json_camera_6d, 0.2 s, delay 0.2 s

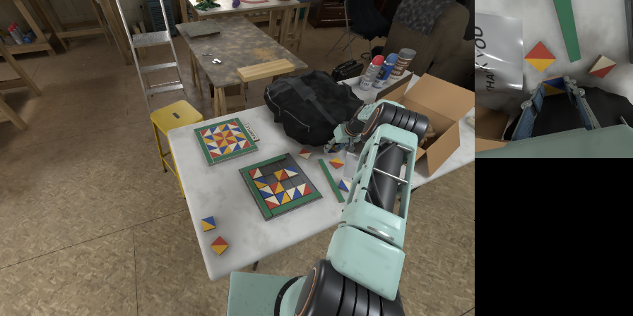R 459 -45 1012, -1 38 93, -100 4 -2, 47. Base. Camera 798, 0 -64 -77
{"arm": {"position": [0.459, -0.045, 1.012], "rotation": [0.049, 0.925, -0.377, -0.999, 0.043, -0.025], "gripper": 0.047}, "base": [0.000, 0.000, 0.000]}

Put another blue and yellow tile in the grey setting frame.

{"arm": {"position": [0.391, -0.015, 0.954], "rotation": [0.170, 0.911, -0.376, -0.984, 0.137, -0.112], "gripper": 0.041}, "base": [0.000, 0.000, 0.000]}
